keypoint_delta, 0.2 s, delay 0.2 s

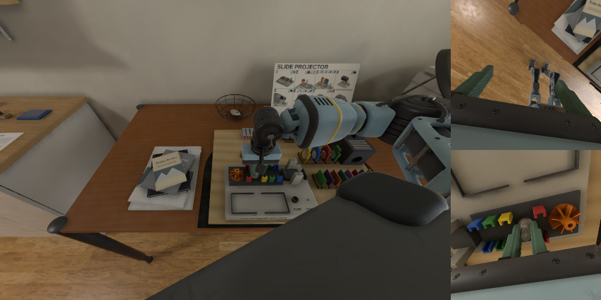R 108 444 307, 1 100 1, -100 1 -2, 16. L -395 118 59, 0 100 0, 91 0 41, 110. Base. Head -24 47. Camera 519, 0 73 68, 100 0 0

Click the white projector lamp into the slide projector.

R500506500484501500517501501 L500500500 B500500500
